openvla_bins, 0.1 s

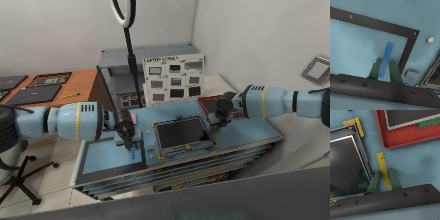R 276 109 695, 1 70 71, 97 -16 15, 25. L -161 187 617, -1 70 71, 98 -15 16, 25. Base. Head -8 45. Camera 589, 0 -71 -71

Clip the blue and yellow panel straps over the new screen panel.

128 128 128 128 128 128 0 128 128 128 128 128 128 0 128 128 128 128 128
